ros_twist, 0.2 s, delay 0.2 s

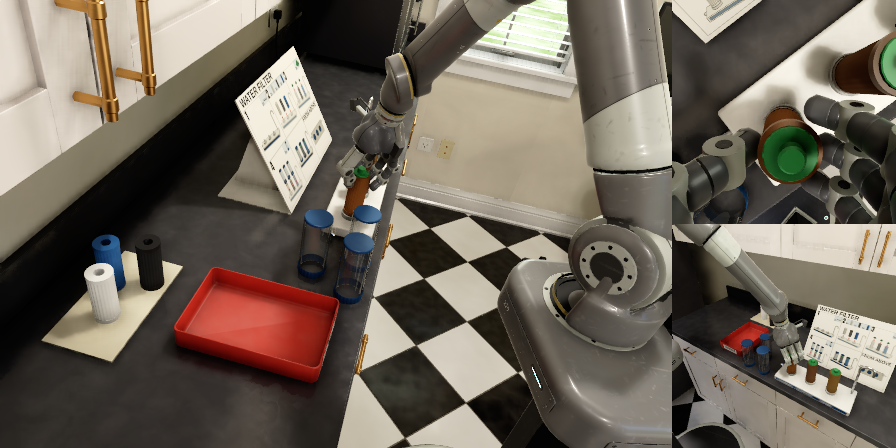R 342 -488 1052, 15 -22 -96, -82 -58 0, 37, tips 0 -28 175, 30 23 177, 0 33 179, -30 25 177. Camera 518 470 1640, -12 -79 -60, -99 4 14

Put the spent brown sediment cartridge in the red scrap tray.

twist: {linear: {x: 0.016, y: 0.012, z: 0.106}, angular: {x: 0.00, y: 0.00, z: 0.00}}
gripper: {position: 0.023}
thumb: {thumb_x: 0.000, thumb_y: -0.005, thumb_z: 0.003}
index: {index_x: 0.000, index_y: 0.007, index_z: -0.002}
middle: {middle_x: 0.000, middle_y: 0.005, middle_z: 0.001}
ring: {ring_x: 0.000, ring_y: 0.006, ring_z: -0.002}
